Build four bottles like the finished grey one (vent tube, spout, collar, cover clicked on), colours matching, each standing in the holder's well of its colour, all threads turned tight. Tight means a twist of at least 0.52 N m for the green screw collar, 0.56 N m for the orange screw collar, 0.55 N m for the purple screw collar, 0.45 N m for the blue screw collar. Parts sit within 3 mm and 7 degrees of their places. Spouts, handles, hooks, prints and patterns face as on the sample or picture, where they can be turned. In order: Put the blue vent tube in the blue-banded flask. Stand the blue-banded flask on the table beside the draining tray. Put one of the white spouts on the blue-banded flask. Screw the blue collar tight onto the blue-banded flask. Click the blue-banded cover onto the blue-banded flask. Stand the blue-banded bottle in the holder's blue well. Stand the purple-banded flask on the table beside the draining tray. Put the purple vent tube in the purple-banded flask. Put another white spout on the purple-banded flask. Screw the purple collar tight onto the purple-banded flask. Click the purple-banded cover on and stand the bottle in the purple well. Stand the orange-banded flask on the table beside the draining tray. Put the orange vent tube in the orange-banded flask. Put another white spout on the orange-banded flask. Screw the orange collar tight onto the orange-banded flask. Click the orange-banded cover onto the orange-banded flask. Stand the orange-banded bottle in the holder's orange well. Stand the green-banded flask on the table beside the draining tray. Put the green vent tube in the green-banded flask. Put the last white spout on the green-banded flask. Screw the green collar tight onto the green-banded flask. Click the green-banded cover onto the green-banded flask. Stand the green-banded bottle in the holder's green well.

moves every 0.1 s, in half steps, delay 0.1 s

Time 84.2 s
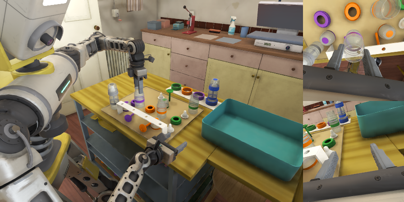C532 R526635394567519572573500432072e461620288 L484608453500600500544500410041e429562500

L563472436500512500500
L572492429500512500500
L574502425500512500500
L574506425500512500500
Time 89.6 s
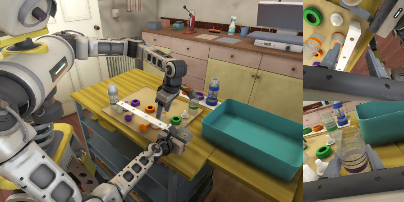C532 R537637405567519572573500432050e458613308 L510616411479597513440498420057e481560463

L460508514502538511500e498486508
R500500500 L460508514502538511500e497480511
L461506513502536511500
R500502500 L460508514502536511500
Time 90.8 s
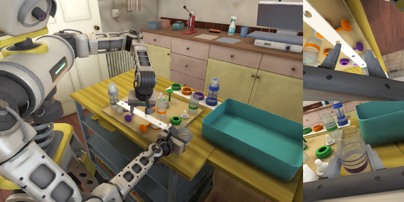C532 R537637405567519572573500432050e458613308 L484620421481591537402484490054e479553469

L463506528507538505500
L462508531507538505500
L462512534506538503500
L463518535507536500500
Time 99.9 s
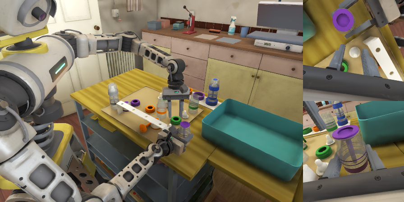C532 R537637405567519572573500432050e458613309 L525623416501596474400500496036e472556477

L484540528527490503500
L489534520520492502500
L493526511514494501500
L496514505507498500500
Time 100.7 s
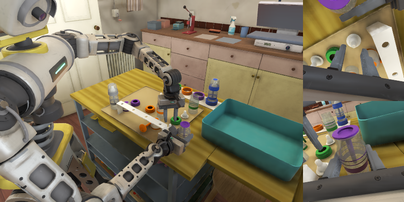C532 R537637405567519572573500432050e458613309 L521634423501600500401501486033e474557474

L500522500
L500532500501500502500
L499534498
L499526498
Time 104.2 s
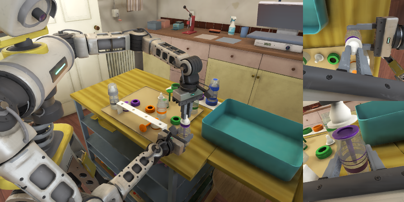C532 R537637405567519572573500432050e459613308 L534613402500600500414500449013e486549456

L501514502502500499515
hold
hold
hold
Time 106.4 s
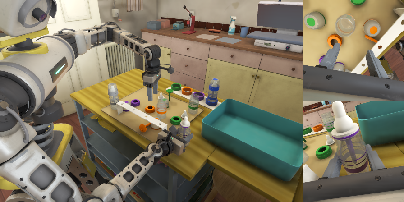C532 R537637405567519572573500432050e459613308 L500616449500600500466500406058e445548495

L441536582500464500500
L441540582500466500504
L442542580500470500500
L444544576501472502500
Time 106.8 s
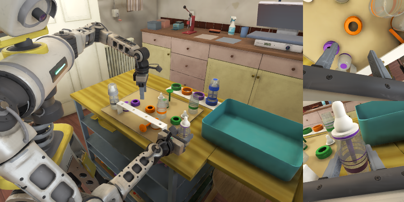C532 R537637405567519572573500432050e459613308 L487624467500600500492500400067e426549500

L452548565501476502500
L463550551500480500503
L478542534500486500500
L489530518500492500500
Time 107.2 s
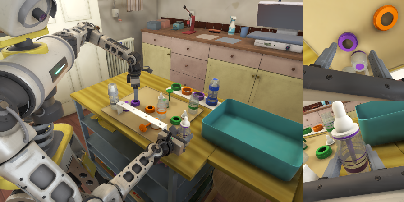C532 R537637405567519572573500432050e458613308 L476634481500600500510500401070e414548500

L497516506
L498506501
hold
hold
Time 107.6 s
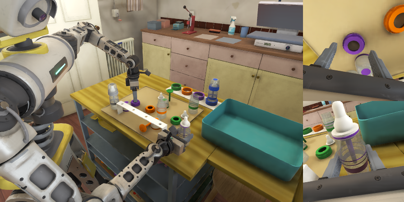C532 R537637405567519572573500432050e459613308 L475638483500600500514500401070e414548500

L502512499
L502526499
L500536500
L500536500
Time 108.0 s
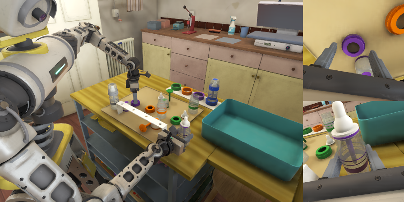C532 R537637405567519572573500432050e459613308 L475642483500600500514500401070e415549500

L498530501
L500520500
L500510500
hold
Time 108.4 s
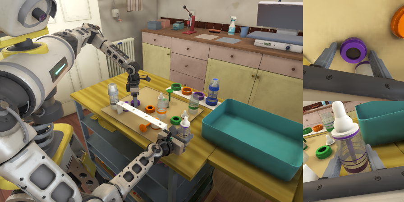C532 R537637405567519572573500432050e459613308 L475648483500600500514500401070e419550500

hold
L502500499500500500475
hold
hold
hold
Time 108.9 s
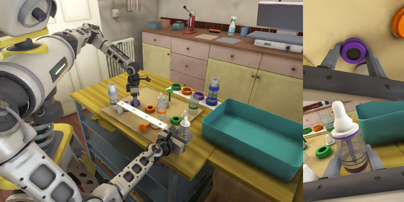C532 R537637405567519572573500432050e459613308 L475648483500600500514500401055e419550500

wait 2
L500486500
L500468500500498500500
L505442493500494500500
L512426481500490500500
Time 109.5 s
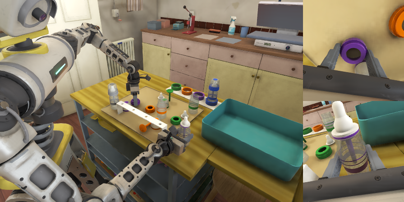C532 R537637405567519572573500432050e459613308 L475644483500600500514500401055e417550500

L529420462500484500500
L543426443500478500500
L553438428501474502500
L558448420501474502500e580502498
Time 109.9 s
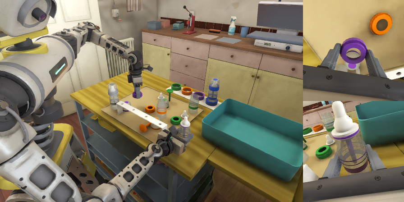C532 R537637405567519572573500432050e459613308 L479630477500600500523500403055e417549500

L562454416498472501500e592496491
L562460416500470500500
L561464414500468500500
L563466413499466498500
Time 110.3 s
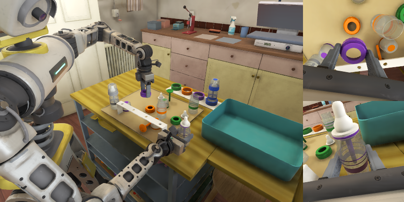C532 R537637405567519572573500432050e458613308 L493618458500600501545501411055e436548498

L565466412499466498500
L565468412500468500500
L565466412500468500500e592486440
L563468413500468500500e586482437
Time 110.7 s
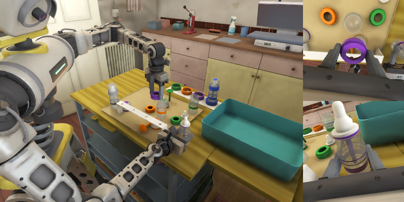C532 R537637405567519572573500432050e458613308 L507611439500600500565500424055e457547490

L563470413500468500500
L565474412499470498500
L566482411499472498500
L565494412499476498500
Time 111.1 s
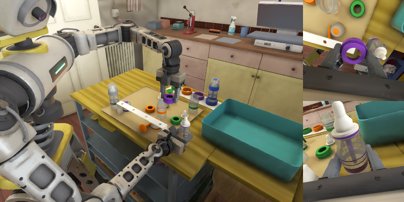C532 R537637405567519572573500432050e458613309 L521604420500600500581501442055e474544475

L556516424500480500500
L542536441500484500500
L525560467499488498500
L510572490499492498500
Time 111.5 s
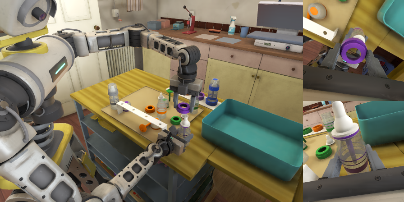C532 R537637405567519572573500432050e458613309 L532606403499600500589501455055e486546458

L503562501
L500542500
L500522500
hold
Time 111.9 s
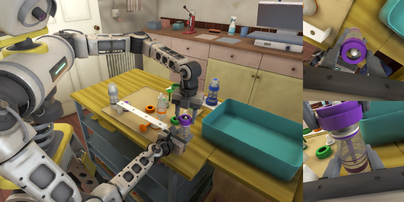C532 R537637405567519572573500432050e458613308 L534619402500600500591500458055e486552455

hold
hold
L501502502
L503504505
L503510505
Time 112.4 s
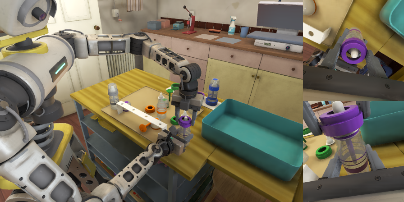C532 R537637405567519572573500432050e458613309 L534620402500600500591500458055e486553455

L501512502
L499510498
L500506496
L501508497
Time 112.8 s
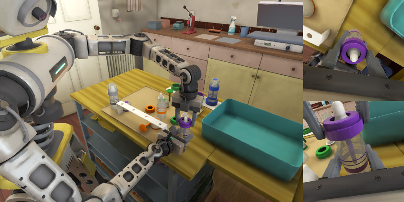C532 R537637405567519572573500432050e458613309 L534622403500600500591500458055e486554455

L500512500
L498510501
hold
hold
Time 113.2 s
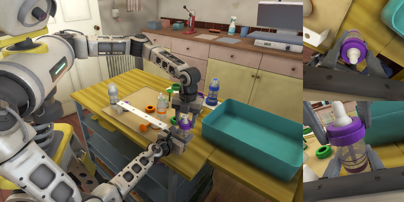C532 R537637405567519572573500432050e458613309 L534624402500600500591500458055e486555455

L500502500502528499500
L500502500500558500500
L500502500500584500500
L500502500500600500500
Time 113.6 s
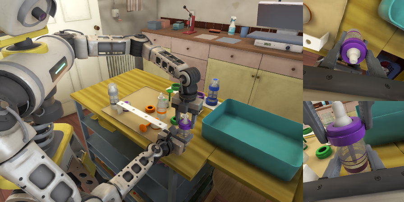C532 R537637405567518572573500432050e458613309 L534624402500600500581500441055e486555455

L500502500500608500500
L500502500500610500500
L500502500500612500500e502492499
L500502500500612500500
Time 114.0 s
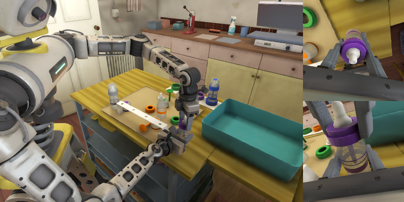C532 R537637405567519572573500432050e458613309 L534624402500600500517500401055e486555455

L500502500500610500500
L500502500500610500500
L500502500500612500500
L500502500500612500500
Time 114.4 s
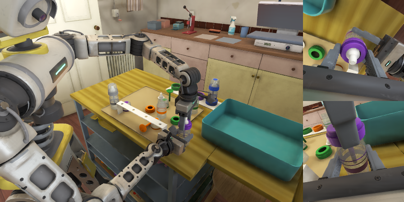C532 R537637405567519572573500432050e458613308 L534624402500600500449500414055e487554454

L500504500500610500500
L500504500500610500500
L500504500500610500500
L500504500500612500500
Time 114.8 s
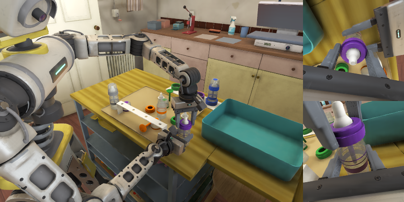C532 R537637405567518572573500432050e458613308 L534624402501600500401501489055e487554455

L500504500500612500500
L500504500501610502500
L500504500501610502500
L500504500500612500500e500496500
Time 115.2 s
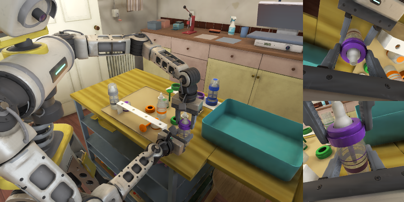C532 R537637405567518572573500432050e458613308 L534624402501600500424500565055e487554454

L500504500500612500500
L500504500501610502500
L500504500501610502500
L500504500500608500500
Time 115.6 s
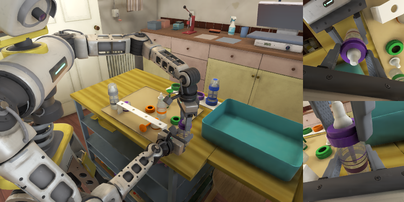C532 R537637405567519572573500432050e458613308 L534624402501600500495500600055e487553454

L500502500500594500500
L500502500501572502500
L500502500501540502500
L500502500500514500500
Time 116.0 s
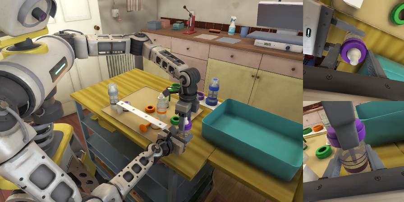C532 R537637405567519572573500432050e458613308 L534624402500600500559500581055e487553454

hold
hold
L500502500501498502510
L500504500500490500509
L500504500500468500500
